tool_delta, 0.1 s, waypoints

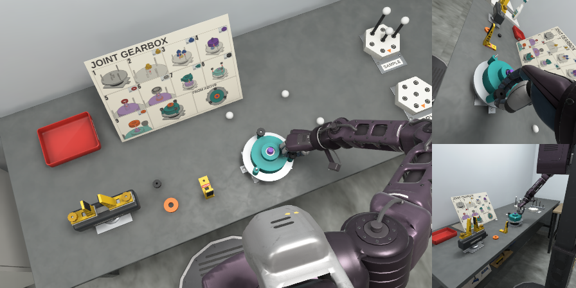R 219 1104 344, 1 100 0, -99 1 16, 19, tips 12 23 104, 20 55 105, 5 54 105, -8 34 49, -18 33 44. Base. Camera 1207, 0 95 32, 100 0 0

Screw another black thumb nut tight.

R500501499499500584486t503516495i499492498m499492497r500501499l500500500 B500500499
